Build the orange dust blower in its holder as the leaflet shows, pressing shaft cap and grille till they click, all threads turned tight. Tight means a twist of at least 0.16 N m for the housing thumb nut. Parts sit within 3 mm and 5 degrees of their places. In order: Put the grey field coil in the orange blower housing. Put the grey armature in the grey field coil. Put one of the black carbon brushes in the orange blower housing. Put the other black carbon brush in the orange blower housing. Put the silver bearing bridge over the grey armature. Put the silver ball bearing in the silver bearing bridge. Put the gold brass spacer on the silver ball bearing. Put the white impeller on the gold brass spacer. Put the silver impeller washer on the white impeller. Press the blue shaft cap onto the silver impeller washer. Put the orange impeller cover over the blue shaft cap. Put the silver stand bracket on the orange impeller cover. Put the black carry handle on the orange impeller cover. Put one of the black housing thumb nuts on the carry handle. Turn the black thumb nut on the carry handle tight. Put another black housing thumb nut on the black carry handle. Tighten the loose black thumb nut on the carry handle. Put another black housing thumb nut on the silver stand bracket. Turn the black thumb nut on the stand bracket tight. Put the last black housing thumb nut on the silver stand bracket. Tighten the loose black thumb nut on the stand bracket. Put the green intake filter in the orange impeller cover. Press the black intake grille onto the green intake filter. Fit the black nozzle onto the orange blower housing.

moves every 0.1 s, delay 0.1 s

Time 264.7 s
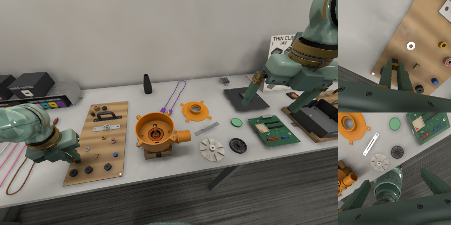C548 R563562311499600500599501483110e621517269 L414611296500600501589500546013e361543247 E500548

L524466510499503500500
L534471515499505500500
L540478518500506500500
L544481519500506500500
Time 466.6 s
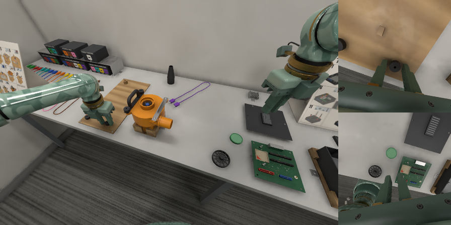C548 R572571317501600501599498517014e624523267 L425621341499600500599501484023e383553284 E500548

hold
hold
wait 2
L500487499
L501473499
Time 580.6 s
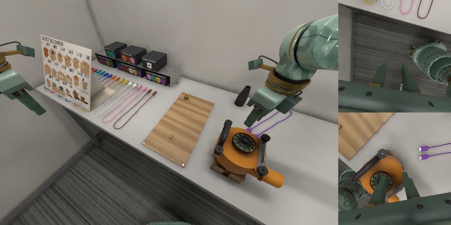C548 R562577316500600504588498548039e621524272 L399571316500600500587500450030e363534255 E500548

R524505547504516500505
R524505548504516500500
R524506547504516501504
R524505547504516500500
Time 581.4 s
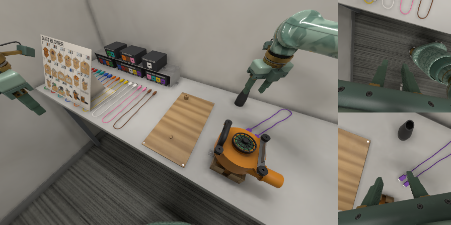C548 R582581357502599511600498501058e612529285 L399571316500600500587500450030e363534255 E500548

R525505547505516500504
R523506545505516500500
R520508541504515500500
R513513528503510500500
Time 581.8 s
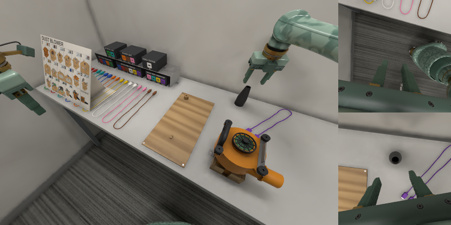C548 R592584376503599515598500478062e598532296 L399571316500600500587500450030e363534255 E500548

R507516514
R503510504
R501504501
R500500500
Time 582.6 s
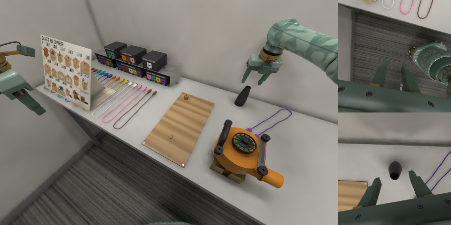C548 R594590380504599517597500474062e594536298 L399571316500600500587500450030e363534255 E500548

R499523500
R499525500
R500526499e499509500
R500526499
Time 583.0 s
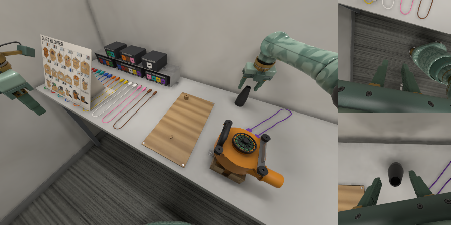C548 R594601380504599516597500474062e594541299 L399571316500600500587500450030e363534255 E500548

R500525499
R500525499
R500522500
R500518500
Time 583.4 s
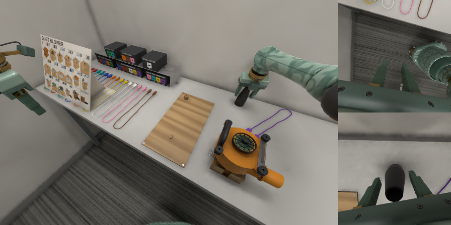C548 R594612380504599516596500474062e592546299 L399571316500600500587500450030e363534255 E500548

R500511499
hold
hold
R500499500
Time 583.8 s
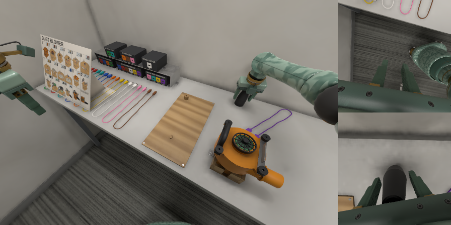C548 R594615380504599516597500474062e591548299 L399571316500600500587500450030e363534255 E500548

R500499500500500500476
hold
hold
hold
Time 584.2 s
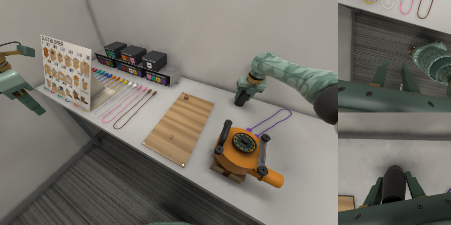C548 R594615380504599516597500474047e591548299 L399571316500600500587500450030e363534255 E500548

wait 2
R500488500
R500475498
R500467486
R500464473
R501465463500500500500e543473470
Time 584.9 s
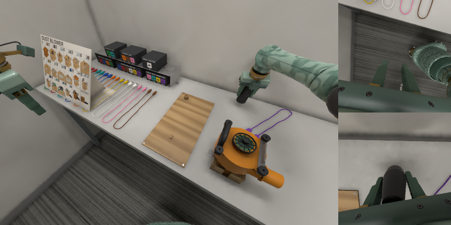C548 R594604376505598517597500474047e602540294 L399571316500600500587500450030e363534255 E500548

R501467459
R500468458
R499468458
R499467458
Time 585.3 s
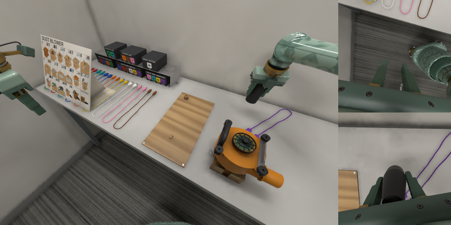C548 R594590359505598518597500474047e617531280 L399571316500600500587500450030e363534255 E500548

R500467458
R500468458
R500468459
R499468459
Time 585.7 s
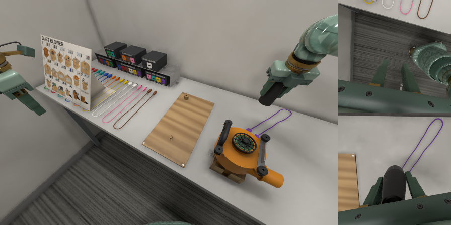C548 R594576342505598518597500474047e625527267 L399571316500600500587500450030e363534255 E500548

R499468459
R500469460
R500472463
R500488473
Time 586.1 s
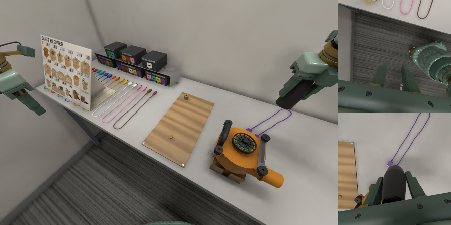C548 R594563325505598518597500474047e630525255 L399571316500600500587500450030e363534255 E500548

R500503483
R500507492
hold
hold
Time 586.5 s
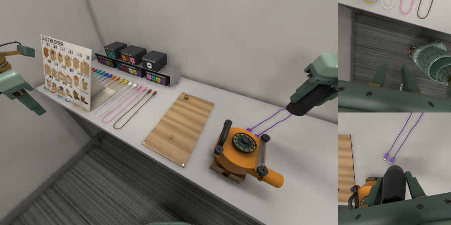C548 R593563318505598517597499474047e631527252 L399571316500600500587500450030e363534255 E500548

hold
B500499497
B500496486
B499492472
B498488458
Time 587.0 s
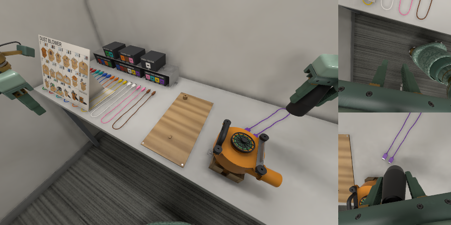C548 R594563318505598517597499474047e633527250 L399572316500600500587500450030e365534257 E500548

B497484446
B497481436
B497480431
B497479428
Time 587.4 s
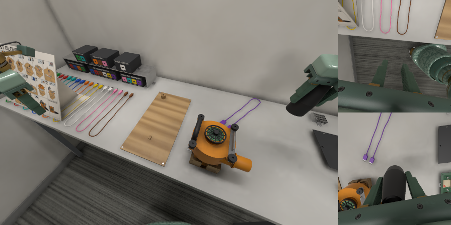C548 R594563318505598517597499474047e634527248 L399571316500600500587500450030e366534258 E500548

B497479428
B497481432
B497483438
B497485448
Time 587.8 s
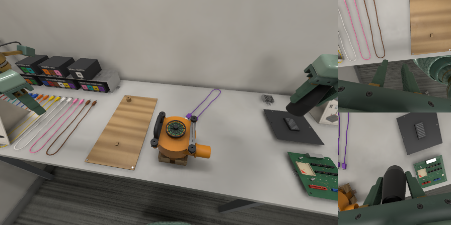C548 R593563318505598517597500474047e633527249 L399571316500600500587500450030e365534258 E500548

B498488461
B499492475
B500497489
R498499500
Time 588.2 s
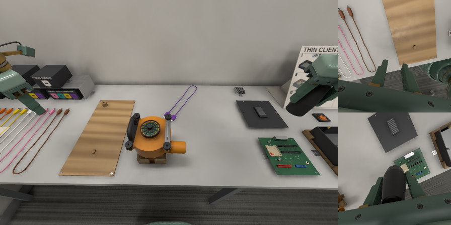C548 R593563318505598517597500474047e631527252 L399571316499600500587500450030e363534255 E500548

hold
hold
hold
hold
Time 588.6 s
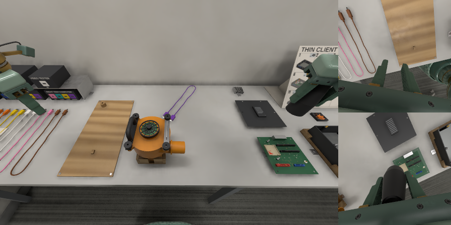C548 R593563318505598517597499474047e631527252 L399571316500600500587500450030e363534255 E500548

hold
R493503498501500504500
R486508496501499509500
R479512494502498513500
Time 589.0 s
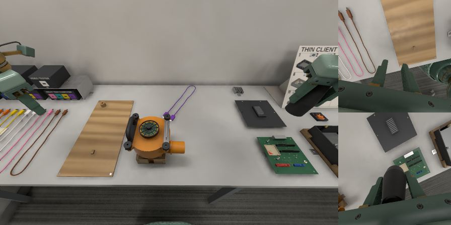C548 R591564318501598517597504474047e632528251 L399571316500600500587500450030e363534255 E500548

R474514493502498516500
R471515493502498517500
R471515493503498518500
R471515492503498518500
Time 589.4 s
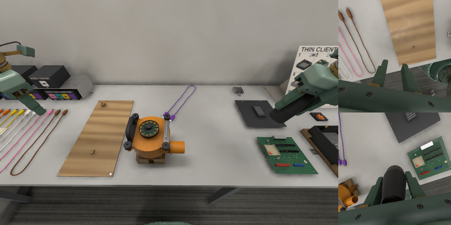C548 R580570315479596520594526478047e634533246 L399571316500600500587500450030e363534255 E500548

R471514492503498518500
R471514492502498519500
R471514492502498519500
R472514492503498518500
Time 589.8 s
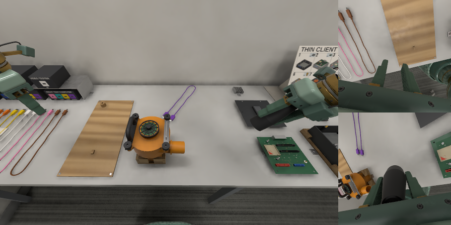C548 R568577312453586522584551482047e635538241 L399571316500600500587500450030e363534255 E500548

R472513492503498518500
R472513492503498518500
R471513492503497518500
R472513492502497518500
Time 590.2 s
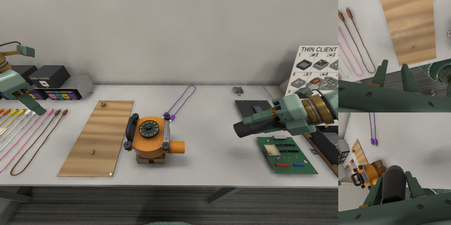C548 R556583309432570524569571487047e636540238 L399571316500600500587500450030e363534255 E500548

R472513492502498518500
R472513491502498519500
R474512491503498518500
R482508494502499512500
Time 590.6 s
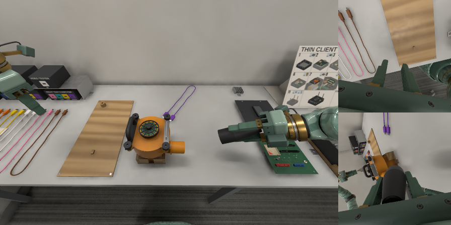C548 R544588306415548522548587492047e635542241 L399571316500600500587500450030e363534255 E500548

R490505497501499507500
R494503497500499505500
R494503498501500505500
R493502498501500504500
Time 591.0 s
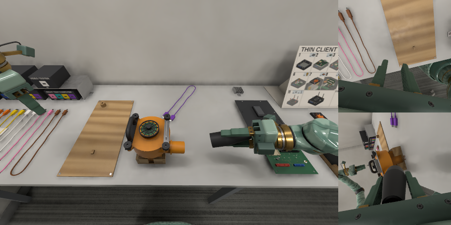C548 R539590305410538522538592493047e635544243 L399571316500600500587500450030e363534255 E500548

R492502497500499504500
R492502497500499504500
R494503498501499505500
R493503497501499505500
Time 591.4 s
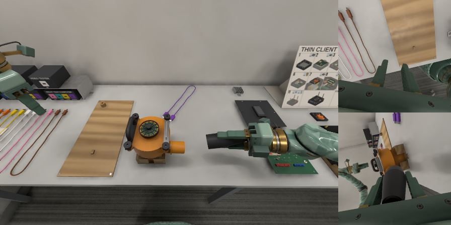C548 R536592304408533522532595495047e634547245 L399571316500600500587500450030e363534255 E500548

R492504497501500506500e498524494
R492503497501500506500e497525493
R493504497501500506500e496524494
R492504497501500506500e496521496
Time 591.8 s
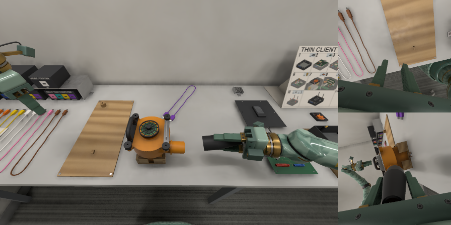C548 R533593303405525521525597496047e633557243 L399571316500600500587500450030e363534255 E500548

R491503497501500506500e495520497
R487505496501499508500e492529495
R482508494502498513500e485544491
R481509494502499514500e482546489
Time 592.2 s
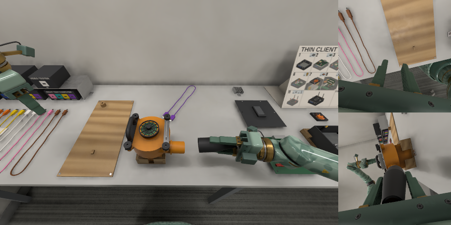C548 R528596301403514520513599498047e629570240 L399571316500600500587500450030e363534255 E500548

R486506495501499510500e484534491
R491503496501499506500
R497501498500500502500
hold
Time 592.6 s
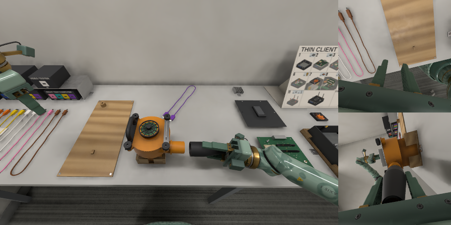C548 R523598300402500519500600500047e624580238 L399571316500600500587500450030e363534255 E500548

R500500500
hold
R499499500
R497499501
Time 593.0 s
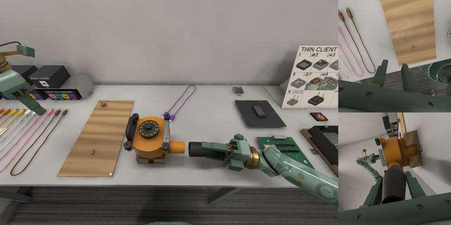C548 R523598300402500519500600500047e624580238 L399571316500600500587500450030e363534255 E500548

R495499502500500499500
R495498503
R495498503500501499500e497504501
R495499501e496507499
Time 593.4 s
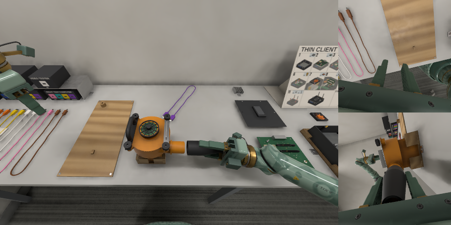C548 R521598301402501519501600500047e623581239 L399571316500600500587500450030e363534255 E500548

R495499500e496507500
R495500500e496506501
R494500500e496506500
R494499499e495506500
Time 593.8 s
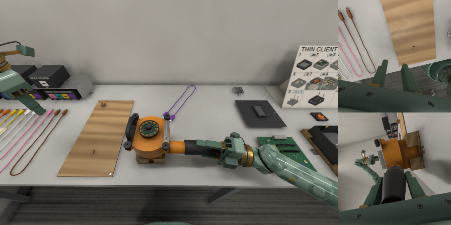C548 R518598301402502520501600500047e622584239 L399571316500600500587500450030e363534255 E500548

R495499499e496505500
R495500500e496505500
R495500500e495506500
R495499500e495506500
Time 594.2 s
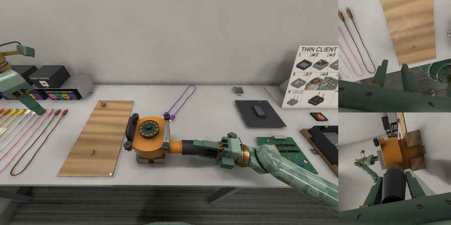C548 R516598301402502520501600499047e620586239 L399571316500600500587500450030e363534255 E500548

R494499500e496506501
R494499500e496504502
R495500500
R495500500
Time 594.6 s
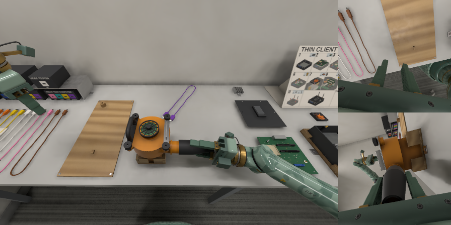C548 R514598302402502520502600500047e618588240 L399571316500600500587500450030e363534255 E500548

R495500500
R495499500
R495499500
R495500500
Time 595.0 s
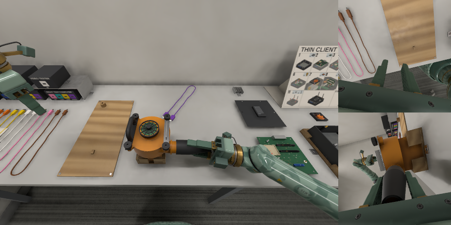C548 R511598302402501520501600499047e617589241 L399572316500600500587500450030e363534255 E500548

R495500500
R495500500
R494499500
R494499500
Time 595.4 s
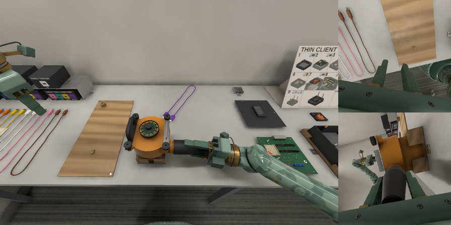C548 R509598302402501520501600499047e616590242 L399572316500600500587500450030e363534255 E500548

R495499500
hold
R498500499
hold
R499500499
hold
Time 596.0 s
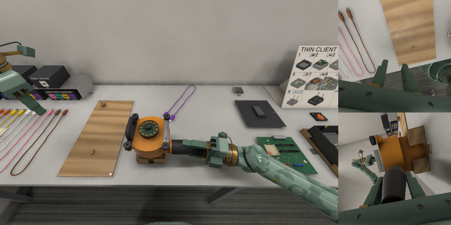C548 R508598302402501520501600499047e616591243 L399571316500600500587500450030e363534255 E500548

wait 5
R498501499500500500515
hold
hold
hold
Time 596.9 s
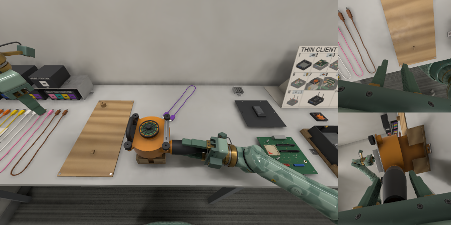C548 R508598302402501520501600499062e615591243 L399572316500600500587500450030e363534255 E500548

R502499500500500500503
R513499500
R527500499500500500505
R541499498e512490474
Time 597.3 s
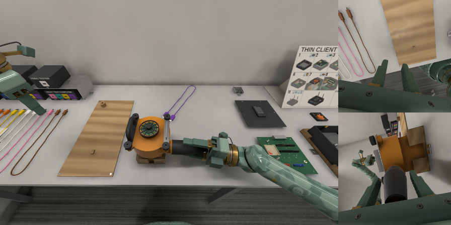C548 R512598302402502520502600499070e618589239 L399572316500600500587500450030e363534255 E500548

R549496499500500501505e509492468
R548485499e509490470
R542472499500500500505e508489476
R533461499e507490482
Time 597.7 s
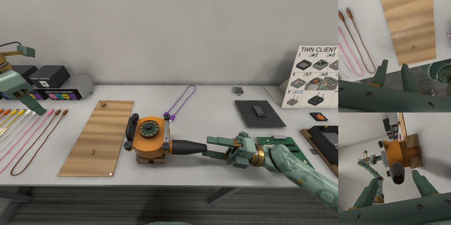C548 R531594301402501520501600499080e622584227 L399572316500600500587500450030e363534255 E500548

R526457500e504493487
R519463500e501497492
R513473499e499501495
R506486499e498503498
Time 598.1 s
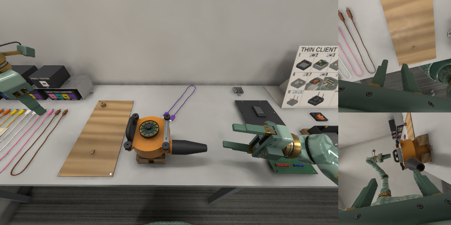C548 R542578301402502520502600499080e624582223 L399572316500600500587500450030e363534255 E500548

R501495500500500501503
hold
hold
hold
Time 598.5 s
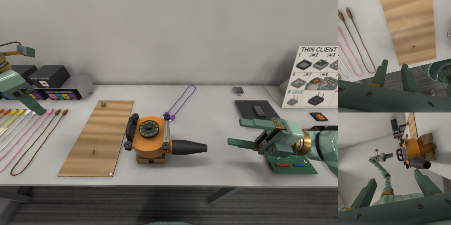C548 R543575301402501520501600499083e623582223 L399571316500600500587500450030e363534255 E500548

hold
hold
hold
hold
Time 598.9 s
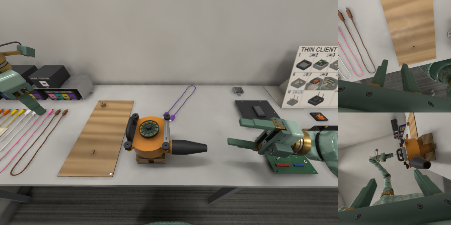C548 R543575301402501520501600499083e623582223 L399571316500600500587500450030e363534255 E500548

hold
hold
hold
hold
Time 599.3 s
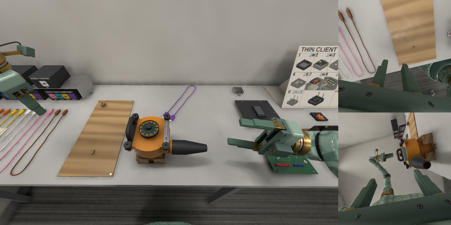C548 R543575301402501520501600499083e623582223 L399571316500600500587500450030e363534255 E500548

done
